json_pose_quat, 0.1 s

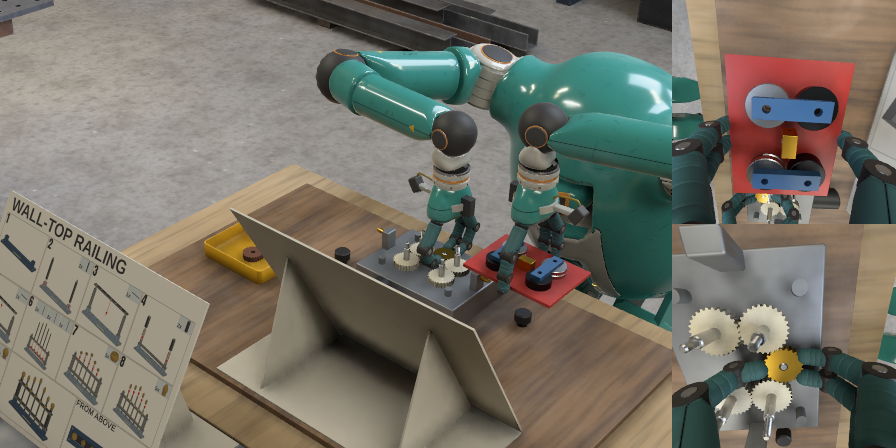R 428 1 59, 0 1 -100, -99 -13 0, 27, tips 0 -24 129, 12 21 131, -12 19 131. L 434 178 138, 0 1 -100, 99 15 1, 111, tips 0 66 146, 12 -62 148, -12 -63 147. Base. Camera 1591 1067 1082, -56 -65 -52, -76 65 1
{"right": {"position": [0.428, 0.001, 0.059], "rotation": [0.002, -0.753, 0.658, 0.003], "gripper": 0.027, "thumb": [0.000, -0.024, 0.129], "index": [0.012, 0.021, 0.131], "middle": [-0.012, 0.019, 0.131]}, "left": {"position": [0.434, 0.178, 0.138], "rotation": [0.003, -0.650, -0.760, -0.007], "gripper": 0.111, "thumb": [0.000, 0.066, 0.146], "index": [0.012, -0.062, 0.148], "middle": [-0.012, -0.063, 0.147]}, "base": [0.000, 0.000, 0.000]}

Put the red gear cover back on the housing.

{"right": {"gripper": 0.030, "thumb": [0.000, -0.026, 0.129], "index": [0.012, 0.023, 0.131], "middle": [-0.012, 0.021, 0.131]}, "left": {"position": [0.433, 0.177, 0.140], "gripper": 0.096, "thumb": [0.000, 0.043, 0.148], "index": [0.012, -0.041, 0.150], "middle": [-0.012, -0.046, 0.149]}}
